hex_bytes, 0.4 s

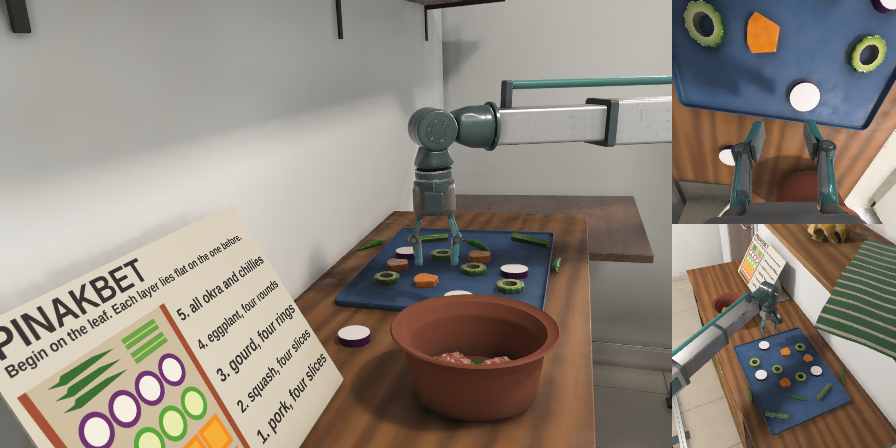R 153 346 1000, 0 100 0, 98 0 -18, 50. Base. Camera 447, -2 26 96, 100 8 0

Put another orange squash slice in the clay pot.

BBD6E29448017FBA287AC800800800
